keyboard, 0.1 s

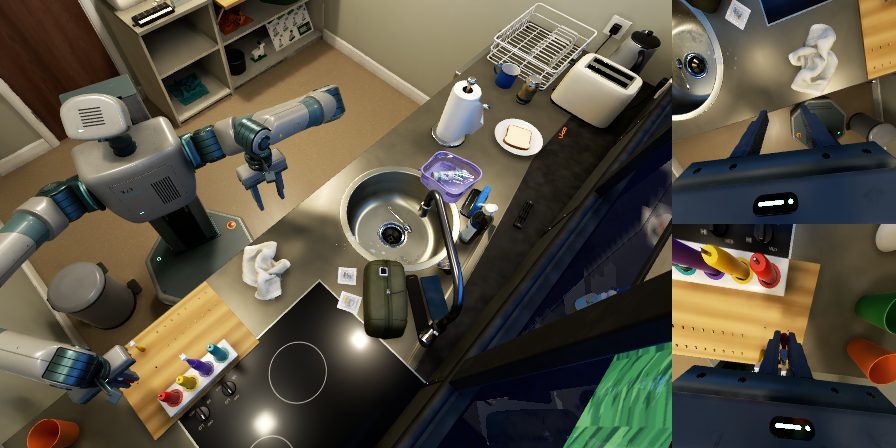R -499 1063 100, 0 100 1, -70 0 -71, 14. L -159 946 591, 6 100 -7, -81 0 -58, 60. Base. Camera 2065, 4 88 48, 100 -4 0

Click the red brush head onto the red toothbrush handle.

R> d11 r17 x14
